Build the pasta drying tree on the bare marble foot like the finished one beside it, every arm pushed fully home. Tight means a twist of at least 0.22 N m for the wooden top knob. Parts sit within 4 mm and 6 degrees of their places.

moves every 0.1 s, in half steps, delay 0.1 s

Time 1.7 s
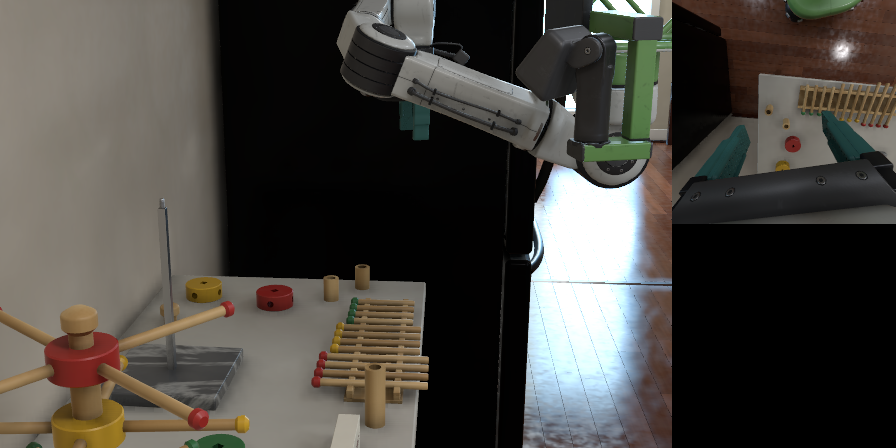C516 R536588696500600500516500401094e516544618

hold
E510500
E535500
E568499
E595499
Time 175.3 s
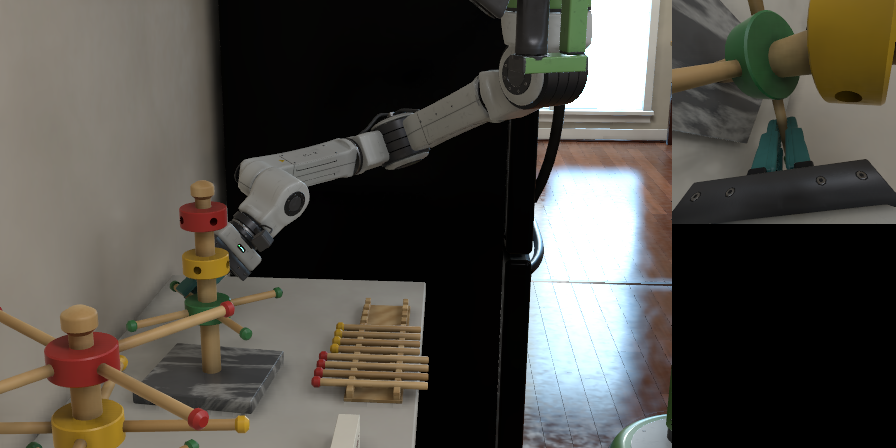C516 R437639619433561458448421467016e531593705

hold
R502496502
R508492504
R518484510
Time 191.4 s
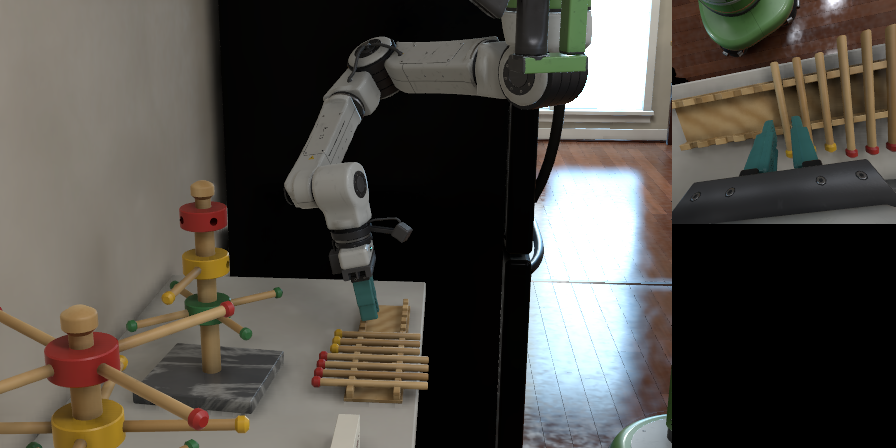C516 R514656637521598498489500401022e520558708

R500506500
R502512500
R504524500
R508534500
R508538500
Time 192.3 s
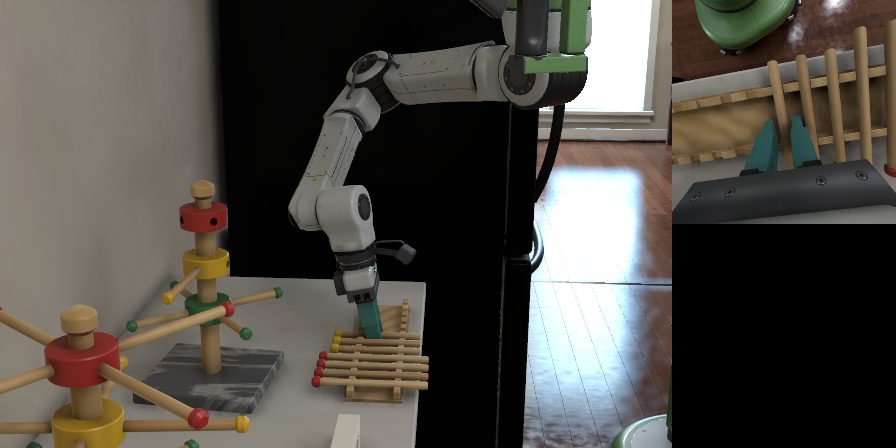C516 R516666637521598498490500401022e520565706

hold
hold
hold
hold
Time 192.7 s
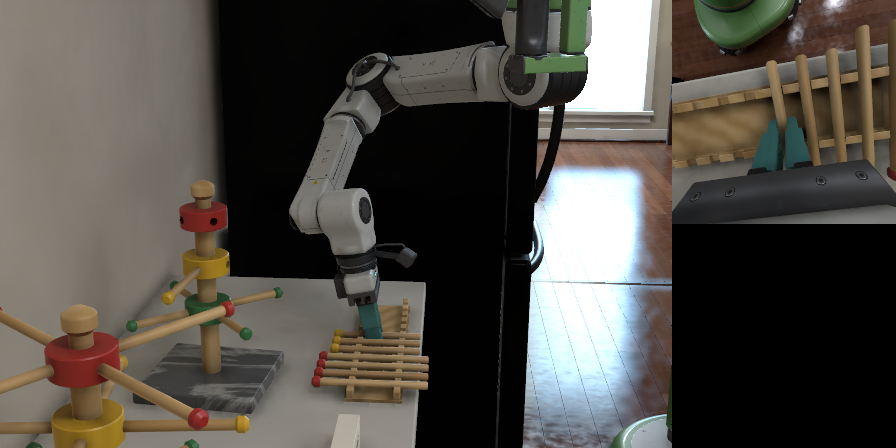C516 R516667637521598498489500401011e520566706

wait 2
R498492500
R496482500
R492462500
R488444500500502500500
R484434498500508500500e506458512
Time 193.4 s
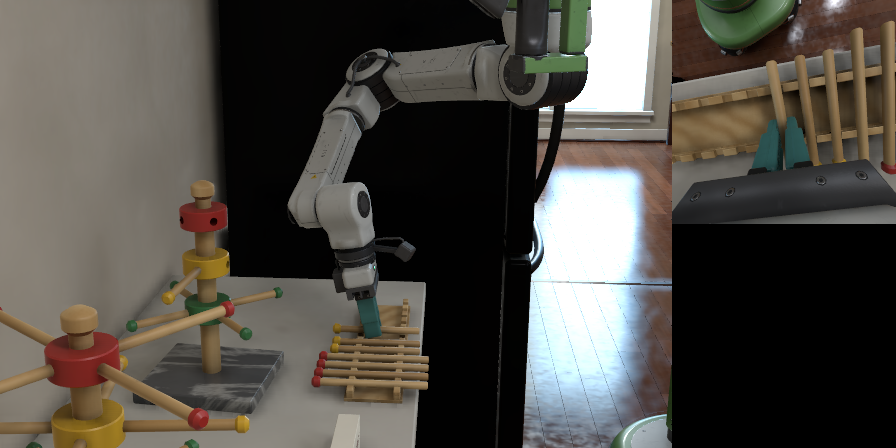C516 R515663637521598498490500401011e519562707

R484436494500518500500e508466510
R482448484502534502500e504476506
R480464474504550502500
R477476468506566502500
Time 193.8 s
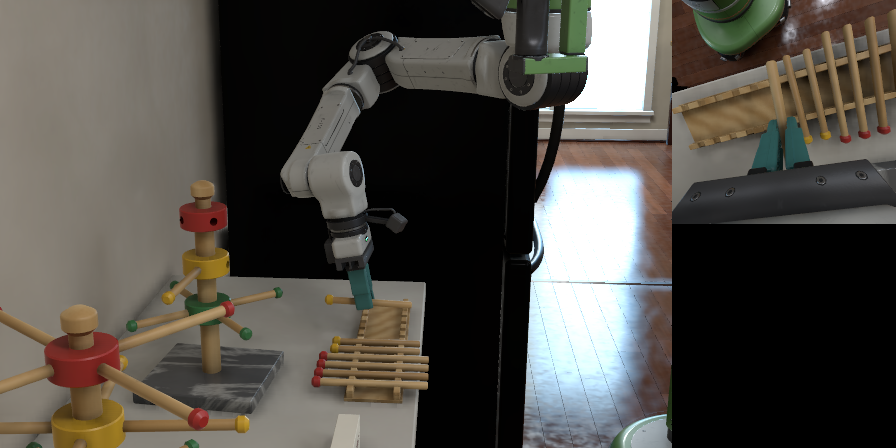C516 R511649635519598495471501404011e520555708

R475480464506576502500
R475480464506582502500
R473476464506586502500
R471472464506588502500
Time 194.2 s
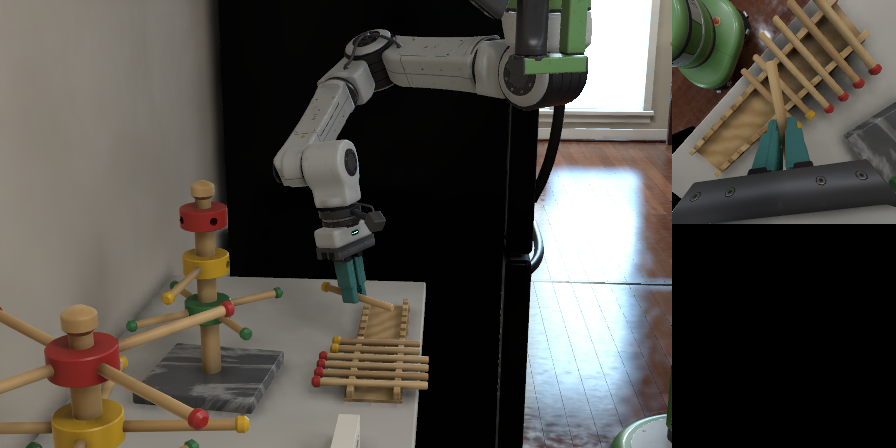C516 R506645628514599491424505435011e517554706

R471470462506588502500
R471470462504588502500
R471468462504588502500e480492476
R471468462504588502500
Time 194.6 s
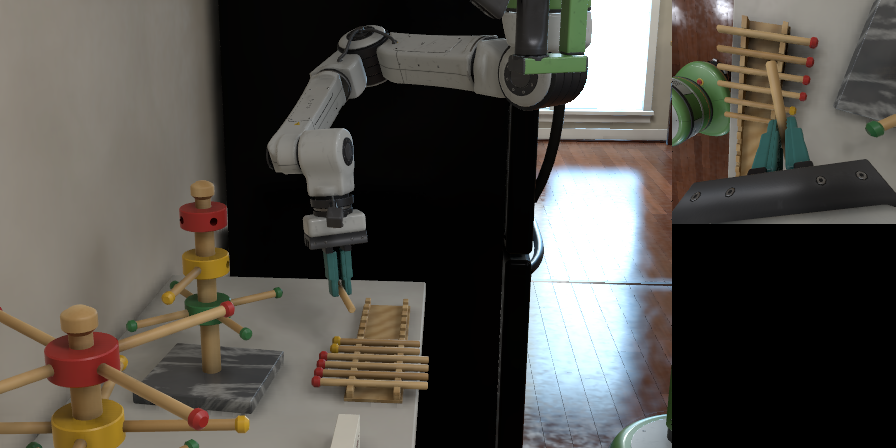C516 R500639621507599488401505485011e514551702

R469472462504588502500
R469472462502588502500
R467472461502588504500
R467472463502588504500
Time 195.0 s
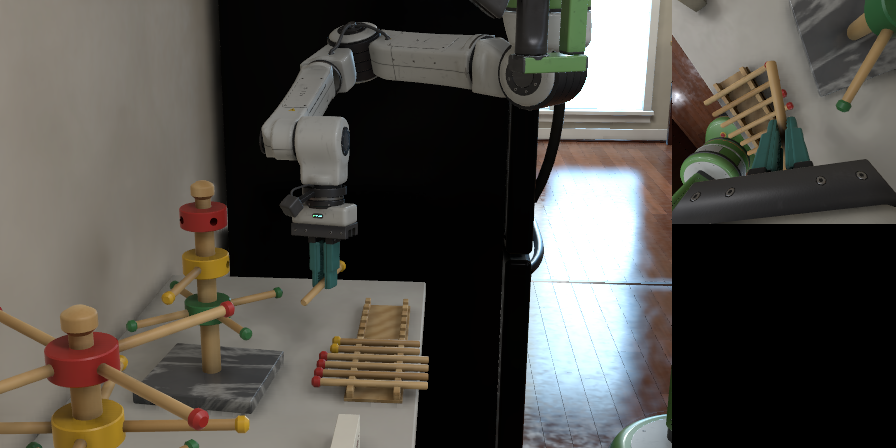C516 R493632612497599490416503555011e508548694

R469472462500588506500
R471470464500588508500
R471468464498586510500
R473468466498580510500
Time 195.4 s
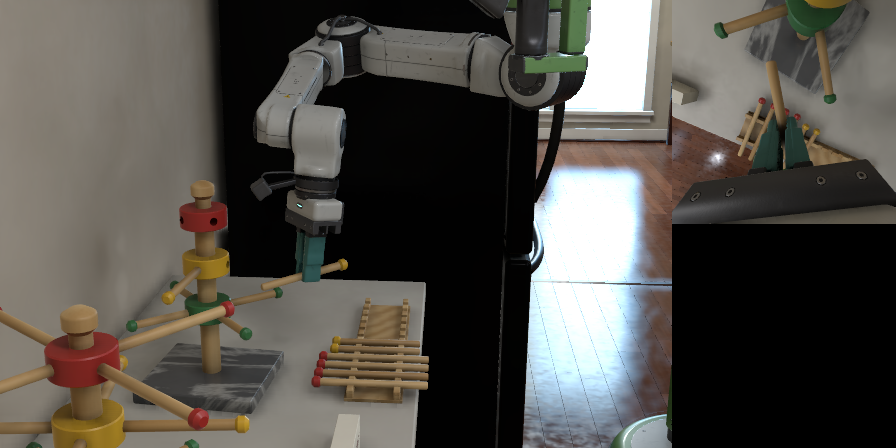C516 R486626604487599495466500594011e502544684

R476472470498572510500
R476480474500556508500
R478490478500542506500
R482498484500526504500
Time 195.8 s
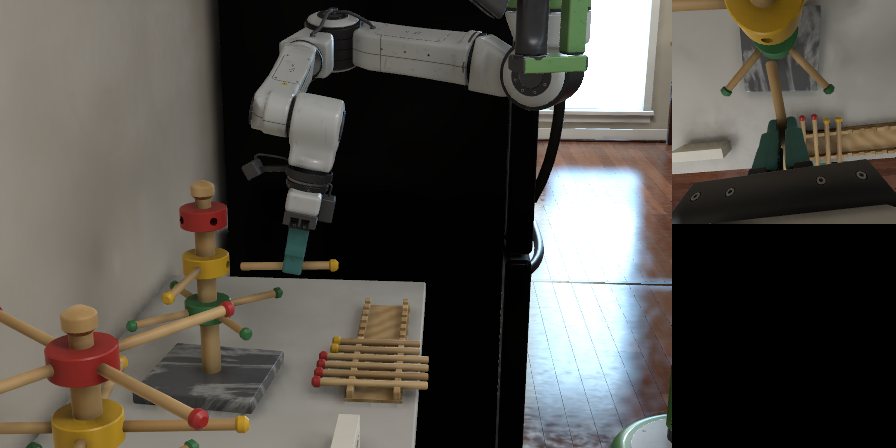C516 R482621598481598502509500600011e498542677

R488502492500512502500
R494502498
hold
hold
